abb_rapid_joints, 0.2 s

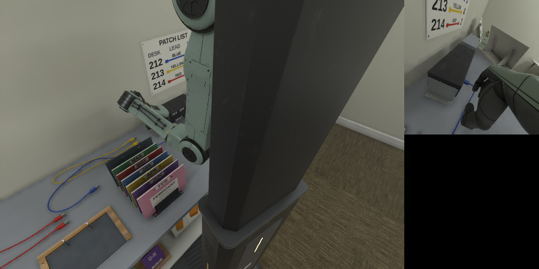R joints -21 0 103 -39 -100 98, 509 20 920, 17 2 -98, 14 -99 0, 21, tips 22 28 129, 23 85 131, 8 52 89, -13 48 80. Torso joints 796. Base. Camera -260 237 1552, 63 -39 -67, -53 -85 0
MoveAbsJ [-20.9,-0.1,102.8,-39.0,-99.9,98.3], vmax, fine, tool0;
g_MoveTo 21.2;
Set_thumb [22.4,28.1,128.8];
Set_index [22.6,84.7,130.8];
Set_middle [8.2,52.1,89.4];
Set_ring [-13.5,48.4,79.5];
Set_torso [796.2];
Set_base [0.0,0.0,0.0];

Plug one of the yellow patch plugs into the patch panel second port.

MoveAbsJ [-28.7,5.2,93.2,-45.3,-104.3,110.7], vmax, fine, tool0;
g_MoveTo 21.3;
Set_thumb [22.4,28.1,128.7];
Set_index [22.3,85.0,131.0];
Set_middle [8.2,52.1,89.5];
Set_ring [-13.5,48.4,79.6];
Set_base [0.1,0.0,0.0];
